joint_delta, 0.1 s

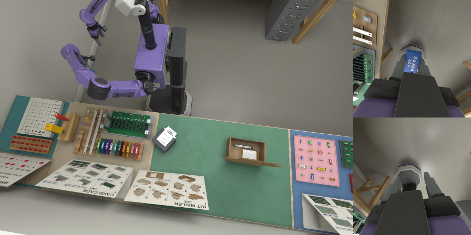R joints 157 12 25 106 -4 -70 51, 472 -149 151, 0 0 -100, -1 -100 0, 62. L joints 150 30 43 105 -17 -90 81, 463 150 198, 0 0 -100, 14 -99 0, 36. Torso joints 640. Base. Camera -201 704 1243, 5 -29 -96, -99 -12 -2

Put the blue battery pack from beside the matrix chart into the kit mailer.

R501501500501500501500500 L501500500501500500501496 B441500491
